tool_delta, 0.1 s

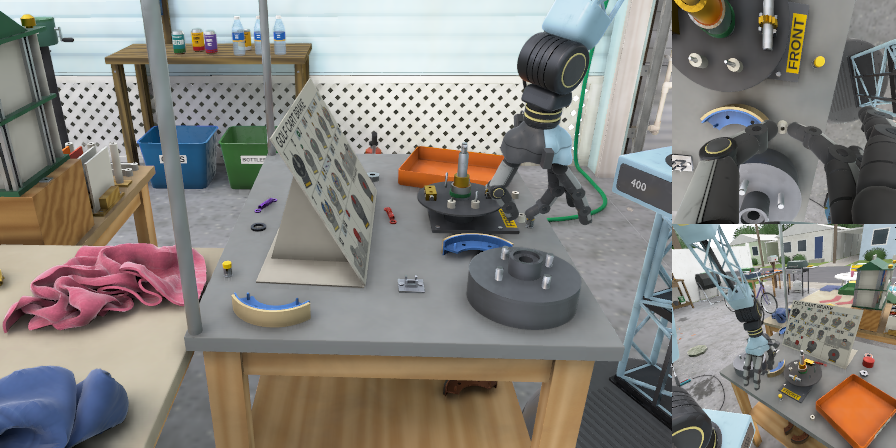R 342 469 1008, 0 99 14, 100 0 2, 12, tips 0 -20 175, 30 103 172, 0 14 177, -30 104 171. Base. Camera 555, 0 44 90, 100 1 0

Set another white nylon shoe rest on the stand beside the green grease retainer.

R514496496503501481488t500503499i500497501m500495498r500497502 B500500500
